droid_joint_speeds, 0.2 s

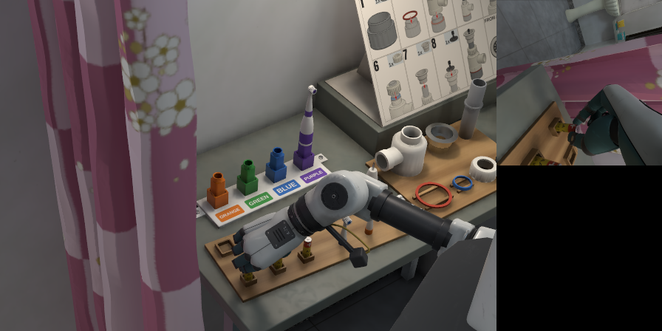R joints 1 10 92 -137 57 86, 467 -118 857, 52 -15 -84, 28 96 0, 3, tips 15 33 125, 16 58 127, 6 44 74, -10 40 66, -21 39 60. Torso joints 444. Base. Camera -25 711 1930, 39 -64 -66, -84 -55 4

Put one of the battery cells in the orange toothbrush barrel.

[0.00, 0.00, 0.00, 0.00, 0.00, 0.00, 1.00, 0.000, 0.045, -0.018, 0.006, -0.041, -0.018, 0.001, -0.001, -0.017, 0.000, 0.000, -0.017, 0.003, 0.003, -0.013, 0.000, 0.000, 0.000, 0.00]
